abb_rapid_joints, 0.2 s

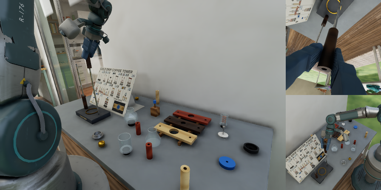R joints -23 16 92 37 67 -90, 485 345 379, -10 55 -83, -98 -18 0, 22. Torso joints 84. Base. Camera -23 -320 423, 79 51 -34, 52 -85 -7
MoveAbsJ [-23.4,16.2,92.5,36.5,67.0,-90.2], vmax, fine, tool0;
g_MoveTo 22.4;
Set_torso [83.6];
Set_base [0.0,0.0,0.0];

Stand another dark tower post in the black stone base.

MoveAbsJ [-23.4,17.0,95.2,37.5,64.2,-92.5], vmax, fine, tool0;
g_MoveTo 12.7;
Set_base [0.1,0.2,0.0];
